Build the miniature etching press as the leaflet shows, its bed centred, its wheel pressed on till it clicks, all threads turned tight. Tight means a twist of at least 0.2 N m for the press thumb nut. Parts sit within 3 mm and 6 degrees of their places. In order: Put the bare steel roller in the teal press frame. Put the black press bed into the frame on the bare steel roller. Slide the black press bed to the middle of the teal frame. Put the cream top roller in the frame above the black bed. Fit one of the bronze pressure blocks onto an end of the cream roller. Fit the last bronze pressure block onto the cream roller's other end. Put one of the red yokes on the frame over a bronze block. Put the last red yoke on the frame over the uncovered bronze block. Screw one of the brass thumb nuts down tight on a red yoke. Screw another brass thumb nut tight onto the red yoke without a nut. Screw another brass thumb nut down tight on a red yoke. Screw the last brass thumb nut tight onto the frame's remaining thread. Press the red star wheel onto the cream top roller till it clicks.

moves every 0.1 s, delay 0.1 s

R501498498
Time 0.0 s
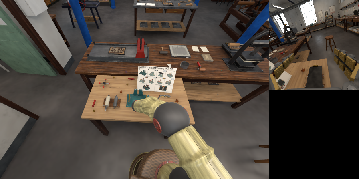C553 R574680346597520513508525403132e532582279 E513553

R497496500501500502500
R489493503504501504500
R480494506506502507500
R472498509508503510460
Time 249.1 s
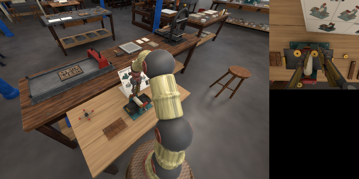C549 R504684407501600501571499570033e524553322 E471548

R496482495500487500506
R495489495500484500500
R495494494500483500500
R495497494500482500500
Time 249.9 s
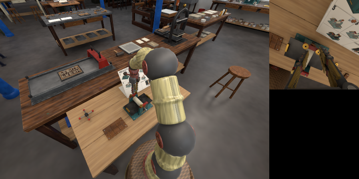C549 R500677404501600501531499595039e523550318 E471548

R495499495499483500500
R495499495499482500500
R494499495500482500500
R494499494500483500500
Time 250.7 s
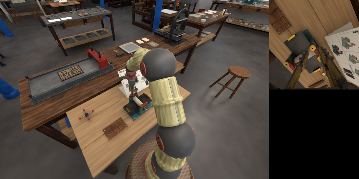C549 R495678400500600501478499597039e521550317 E471548

R496512496500487500500
R497516497500491500500
R499515498500495500500
R500509498
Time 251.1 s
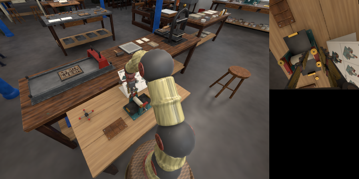C549 R493684399500600501461500592039e520552319 E471548

hold
hold
R501498499501500500461
hold
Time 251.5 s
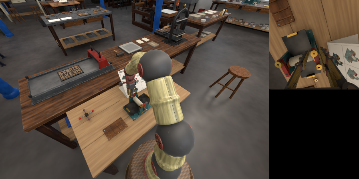C549 R493686398500600501460499592039e520552319 E471548

hold
hold
hold
R501498499
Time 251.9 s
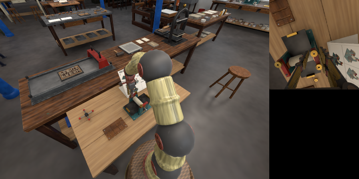C549 R493686399500600501460499592031e520552319 E471548

hold
hold
hold
hold
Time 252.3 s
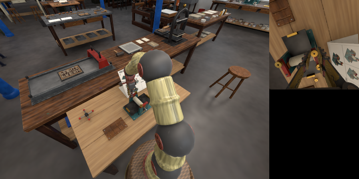C549 R493686398501600501460499592023e520552319 E471548

hold
hold
R501498500500521501500
R501498500500538501500
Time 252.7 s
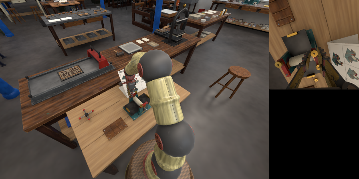C549 R493686398500600501463499593023e520553319 E471548

R502498500500529500500
hold
hold
hold
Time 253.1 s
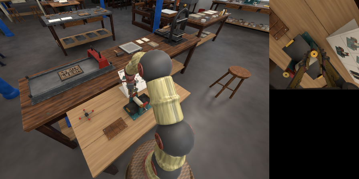C549 R493686399500600501494499600023e520553319 E471548

R502498500501510500500
R502498500501517500500
R502498500500513500500
hold
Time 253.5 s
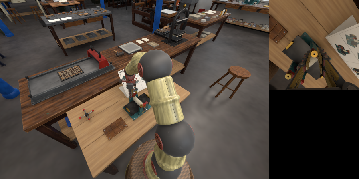C549 R493686399500600501507499600023e520553319 E471548

hold
R501499499500500500500
hold
hold
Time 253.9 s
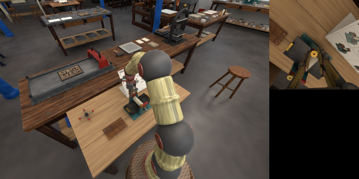C549 R493686399500600501508499600023e520553319 E471548

hold
R502499499500500500510
hold
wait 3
R501498500
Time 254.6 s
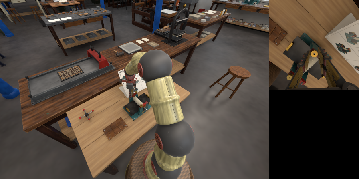C549 R493686398500600501508499600034e520553319 E471548

hold
R500498499
hold
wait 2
R502489499501502500500
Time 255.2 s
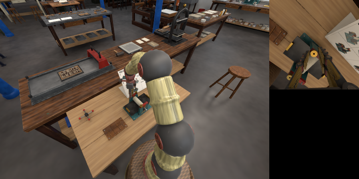C549 R493686399500600501508499600033e520553319 E471548

R504479500502501500500
R509473503505496501500
R515475505509492502500
R519481508512490502500
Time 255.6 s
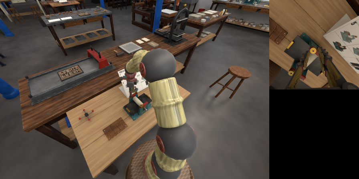C549 R495678400499600506505494600033e524547312 E471548

R521489509513489501510
R522495510513488500500
R523497511513488499500
R523500510513487497500
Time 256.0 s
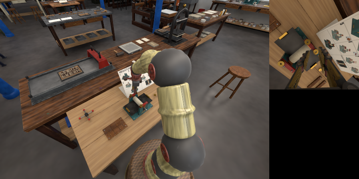C549 R504674405494597525489475596033e528545305 E471548

R524502510512487496500
R526506511511487494500
R527510512510487493500
R528514512508486492500
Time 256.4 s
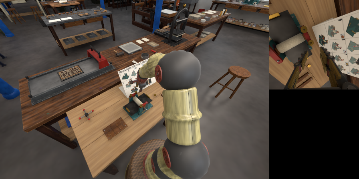C549 R515676410494591540468460586043e532545304 E471548

R530517512505486491500
R531518512502486490500
R531519511499486489500
R530519511496486490500
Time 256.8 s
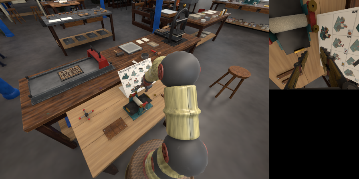C549 R527684416497590544445461574043e535550312 E471548

R528519510494486491500
R527518510492486492500
R525518509490487493500
R523518508489488495500
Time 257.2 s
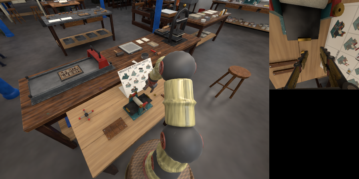C549 R539693421500594534426477563043e539556324 E471548

R523518507488488496500
R522517507487488497500
R521515507487488498500
R518514506489489499500
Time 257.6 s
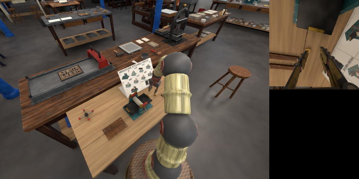C549 R549702425501599516415492551043e544565337 E471548

R516512504490491499500
R512508503492493500500
R508505501495495500500
R503501500
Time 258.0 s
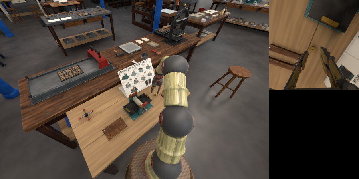C549 R556707426500600501409499540043e547573344 E471548

hold
hold
R500498499500500500500
R500500499
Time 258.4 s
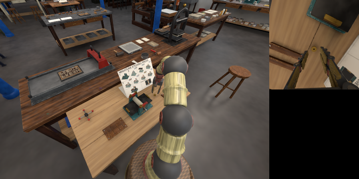C549 R556707427500600500408500539043e547573345 E471548

R500505499500503500500
R499511498500506500500
R499517498500506500500
R499519498500504500500
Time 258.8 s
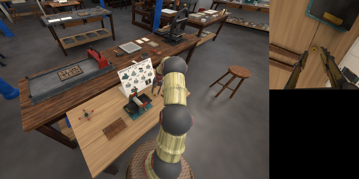C549 R556711427500600500410500544043e547576347 E471548

R500517498500502500500
R500512498
R500506498
hold
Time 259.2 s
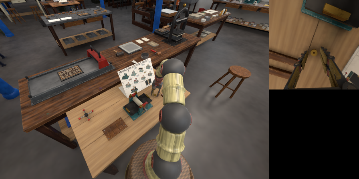C549 R556719426500600499412500547043e547580349 E471548

hold
hold
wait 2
R499498498500500500460
R499498498500500500460
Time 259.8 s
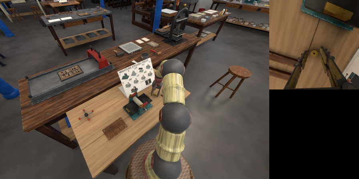C549 R556719426500600500412500547043e547579349 E471548

R500498499501500500460
R500498499
R500498498500500500460
R499498498500500500464
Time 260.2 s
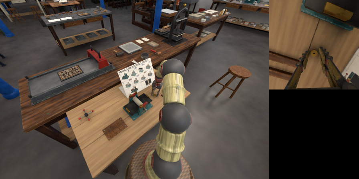C549 R556719427500600500412500547028e547579349 E471548

hold
hold
hold
hold
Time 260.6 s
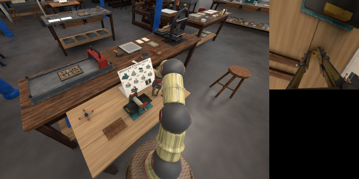C549 R556719426500600500412500547023e547579349 E471548

hold
hold
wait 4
R498488497500499500500
R496477494500496500500
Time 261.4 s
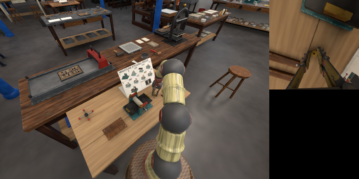C549 R556719426500600500412500547023e547578348 E471548

R492467487500491500500
R488463480500487500500
R485463476500484500500
R484466474499482500500
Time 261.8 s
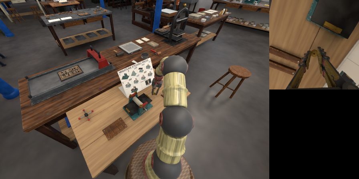C549 R552705420500600501406500533023e544566338 E471548

R483470473499481500500
R483472474499481500500
R483475473499481500500
R483477473499481501500
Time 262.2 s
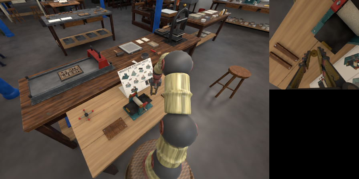C549 R545693410500600501400500505023e540556326 E471548

R483479473500481501500
R484480474500481500500
R483482473499481500500
R483484473499481500500
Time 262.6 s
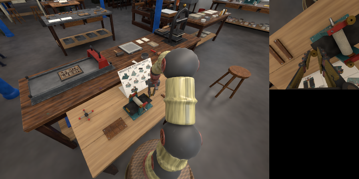C549 R538685398500600501403500476023e537549315 E471548

R483488473500481500500
R484491474500481501500
R485496475499482501500
R486500478499485500500
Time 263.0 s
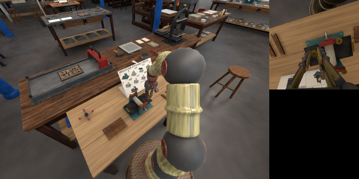C549 R531680387500600501414500449023e535544306 E471548

R490503483500489500500
R493503489500492500500
R497501494
hold
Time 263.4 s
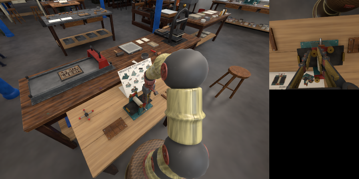C549 R527682381500600501423500437023e534543303 E471548

R501498499500500501500
hold
R500498499500500500500
R500499498
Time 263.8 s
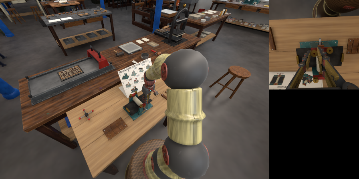C549 R527682381499600500423500437023e534543303 E471548

R500501498
R501503497500500499500
R501503497
R500503498
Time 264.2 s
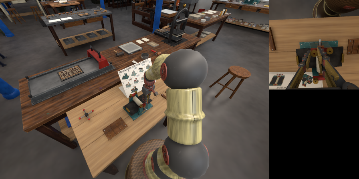C549 R527683381500600500423500436023e534544303 E471548

R500503499
R500503499
R501501499
R500500499
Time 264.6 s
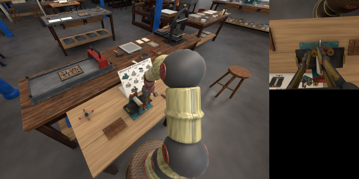C549 R527685381500600500423500436023e534544304 E471548

hold
hold
R500500499500521500500
R500500499500543500500
R500500498500551500500
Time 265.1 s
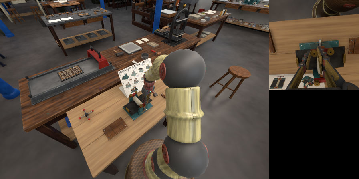C549 R527685381500600500411500454023e534544305 E471548

R500500499500552500500
R500500499500552500500
R500500499501552500500
R500500499500552499500
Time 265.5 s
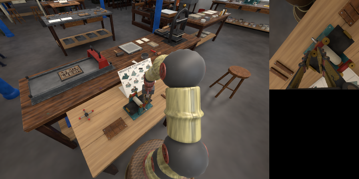C549 R527685381500600500404500529023e534544305 E471548

R500500499500552500500
R500500499500552500500
R500500499500552499500
R500500499501552499500
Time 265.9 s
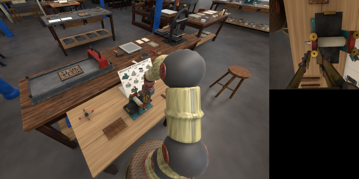C549 R527685381500600500452500588023e534545305 E471548

R500500499501552500500
R500500499500552500500
R501500499500552500500
R501500499501551500500
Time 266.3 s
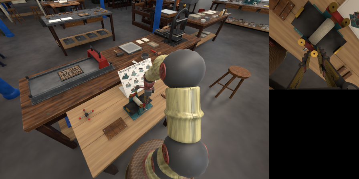C549 R527685381500600500527500596023e534545305 E471548

R501500499500552500500
R500500499500552500500
R500500498500548499510
R500500498500530500500
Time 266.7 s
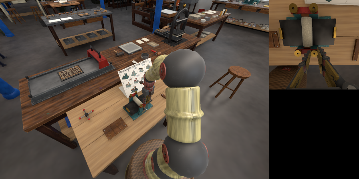C549 R527685381500600500586500551023e534545305 E471548

R501500498500512500500
hold
hold
hold
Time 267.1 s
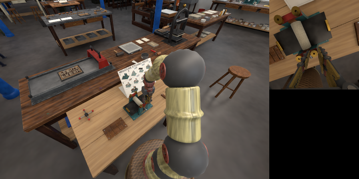C549 R527686380500600500594500534033e534545305 E471548

R500498499500496500500
R500498499500477500500
R500498499500457500500
R500499499500447500500
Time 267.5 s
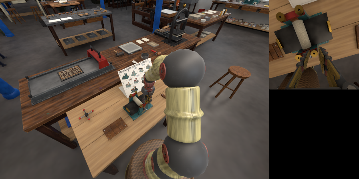C549 R527685380500600500583500555033e534545305 E471548

R500499499500445501500
R500498498500445501500
R501498498500446500500
R501498499500446500500
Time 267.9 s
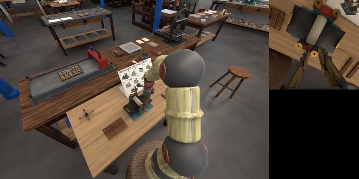C549 R527685380500600500516500599033e534544304 E471548

R500499499500446500500
R500499499500445500500
R500499499500445500500
R501498499500446501500
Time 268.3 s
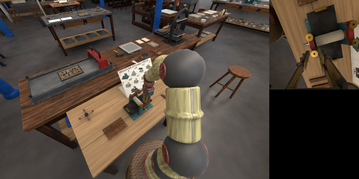C549 R527686380501600500438500579033e534544305 E471548

R501498499500446501500
R500498499500445500500
R500499499500445500500
R500499499500446500500
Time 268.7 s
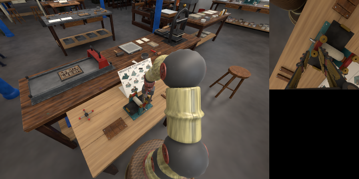C549 R527685380500600500400500508033e534544305 E471548

R500499499500446500500
R500498499500446500500
R500498499500445500500
R500498499500445500500
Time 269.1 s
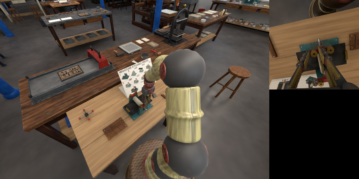C549 R527685380500600500426500433033e534544305 E471548

R500499499500446500500
R500499499500446500500
R500499499500445500500
R500498499500445500500
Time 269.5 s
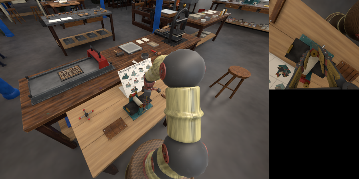C549 R527686380500600500499500400033e534545305 E471548

R500498499500446500500
R500498499500446500500
R500499499500446501500
R500499499500445501500
